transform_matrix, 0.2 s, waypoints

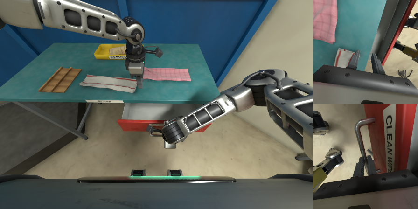R 292 -55 758, 27 0 -96, 96 -1 27, 11. L 477 74 958, 0 0 -100, -100 1 0, 34. Base. Head 0 55. Camera 112 0 1299, 57 0 -82, 0 -100 0
right matrix: 0.008 0.963 0.269 0.292 1.000 -0.008 -0.001 -0.055 0.001 0.269 -0.963 0.758; gripper: 0.011
left matrix: -0.010 -1.000 0.002 0.477 -1.000 0.010 0.002 0.074 -0.002 -0.002 -1.000 0.958; gripper: 0.034
base: 0.000 0.000 0.000
head: -0.002 0.960

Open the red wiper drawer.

right matrix: 0.008 0.981 0.193 0.258 1.000 -0.008 -0.001 -0.055 0.000 0.193 -0.981 0.756; gripper: 0.000
left matrix: -0.010 -1.000 0.002 0.476 -1.000 0.010 0.003 0.074 -0.003 -0.002 -1.000 0.957
